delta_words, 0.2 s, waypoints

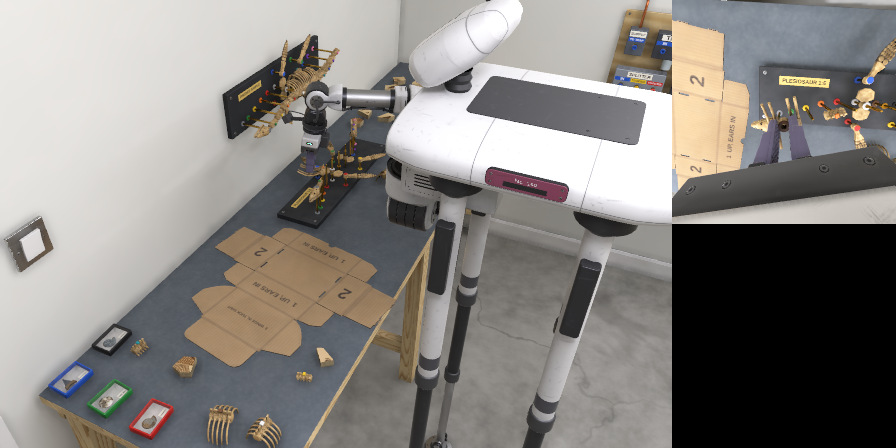R -84 893 1485, -12 99 1, 17 1 99, 14. Base. Camera 1062, -1 60 80, 100 1 0

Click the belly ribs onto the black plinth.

R right 36 up 8 away 58 cw 5 close 14 B500500500
